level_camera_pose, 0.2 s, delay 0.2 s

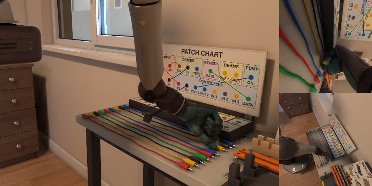R 216 318 680, 52 68 -52, 70 0 71, 0, tips 15 36 124, 16 57 126, 7 44 71, -10 40 63, -21 39 57. Base. Camera 332, 0 25 97, 100 -1 0
R554580420552568448570500571000t500500500i500500500m500500500r500500500l500500500 B500500500

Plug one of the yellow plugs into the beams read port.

R554578420552568448570500571000t501505499i501495499m500500495r500501496l500502496
